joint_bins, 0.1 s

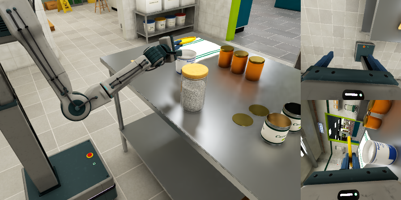R joints 8 24 100 65 -25 36, 690 -318 1085, 94 34 -5, 5 -28 -96, 8. L joints -17 144 122 131 -48 25, 450 379 1252, 0 0 -100, 0 -100 0, 110. Torso joints 879. Camera 65 -1079 1459, 41 70 -58, 84 -54 -5

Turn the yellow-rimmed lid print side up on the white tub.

128 128 128 128 129 89 0 128 128 128 128 128 128 255 128
